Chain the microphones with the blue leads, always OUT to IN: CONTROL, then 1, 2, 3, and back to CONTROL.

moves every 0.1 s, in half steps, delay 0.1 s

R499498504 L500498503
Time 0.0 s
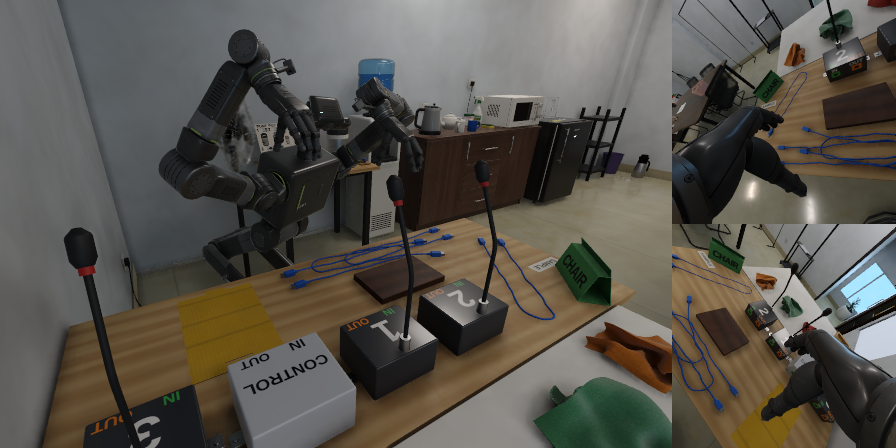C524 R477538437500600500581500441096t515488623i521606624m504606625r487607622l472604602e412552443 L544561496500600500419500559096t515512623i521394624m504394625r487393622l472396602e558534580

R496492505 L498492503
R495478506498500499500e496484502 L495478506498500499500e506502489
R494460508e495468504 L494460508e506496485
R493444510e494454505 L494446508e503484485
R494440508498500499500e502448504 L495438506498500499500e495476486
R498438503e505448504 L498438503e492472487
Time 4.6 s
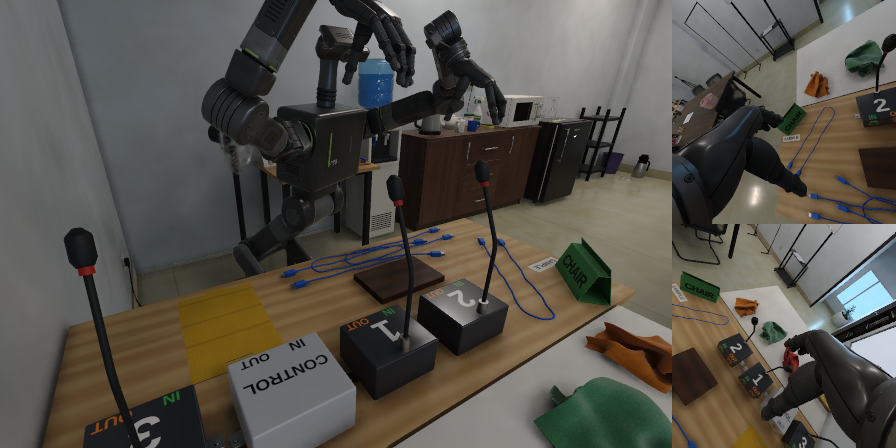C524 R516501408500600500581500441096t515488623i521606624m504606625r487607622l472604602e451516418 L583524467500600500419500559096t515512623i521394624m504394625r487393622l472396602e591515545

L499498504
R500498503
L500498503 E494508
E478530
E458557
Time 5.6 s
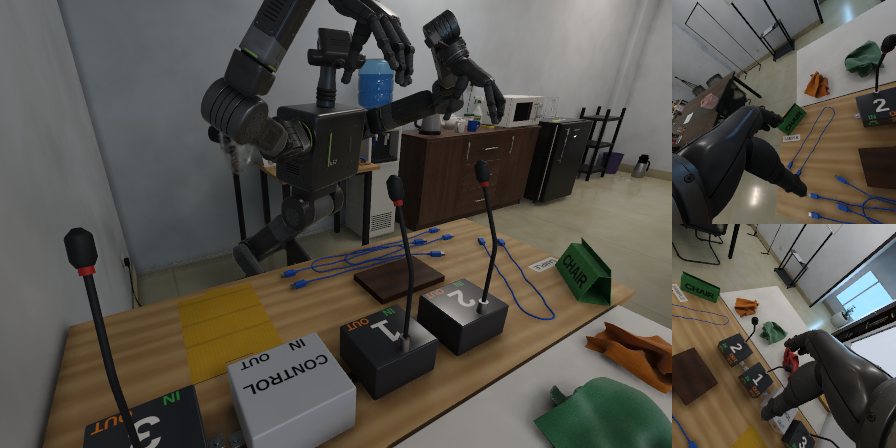C524 R516501408500600500581500441096t515488623i521606624m504606625r487607622l472604602e451516418 L583524468500600500419500559096t515512623i521394624m504394625r487393622l472396602e591515545

hold
hold
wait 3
R499500502
R499504502503502499500
R503512499507504498500
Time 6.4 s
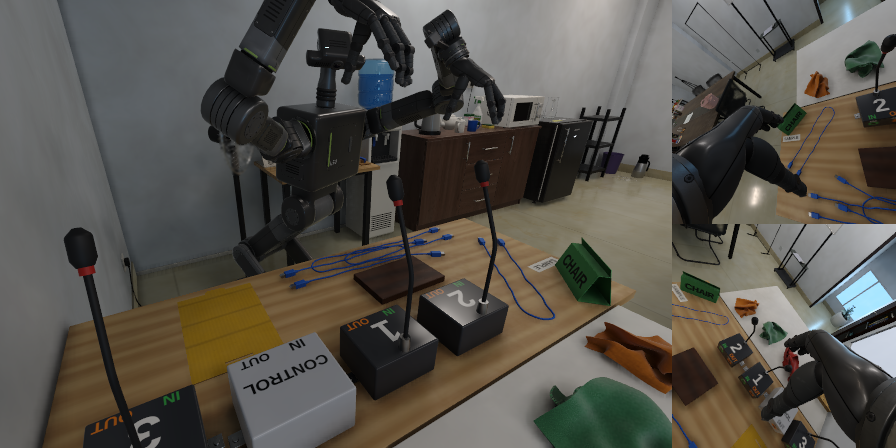C524 R516502408500600500581500441096t515488623i521606624m504606625r487607622l472604602e451516418 L583524468500600500419500559096t515512623i521394624m504394625r487393622l472396602e591515545

R503518497512508496500
R504528495515510495500
R503534493517512496500
R503540493521514495500e493532491
R504546491526518495500e488538491
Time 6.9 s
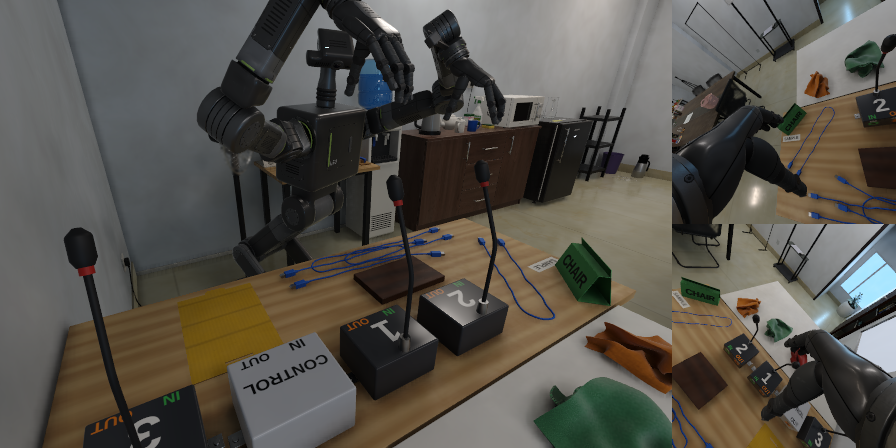C524 R517509407504599513576505435096t515488623i521606624m504606625r487607622l472604602e449521417 L583524468500600500419500559096t515512623i521394624m504394625r487393622l472396602e591515545

R504554491528522494500e487544491
R500560489531526493500
R497562490534528494500
R494566489536532495500e467544498
R493568491538536495500e468548500 Le499500497
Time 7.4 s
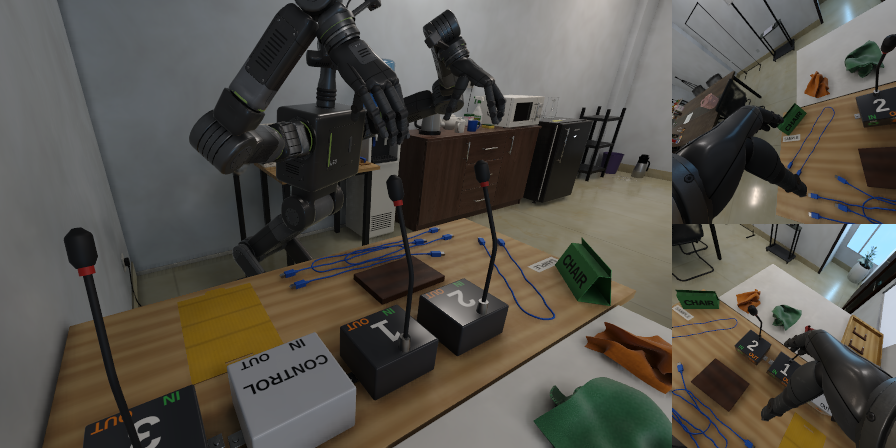C524 R517522405513593534563519425096t515488623i521606624m504606625r487607622l472604602e445529416 L583524468500600500419500559096t515512623i521394624m504394625r487393622l472396602e591515545

R488570491539540498500e462548505
R484572492541542499500e456540509
R479572494543546499500e447538514
R476572495542550501500e449536517
R473570498542554503500e445528520
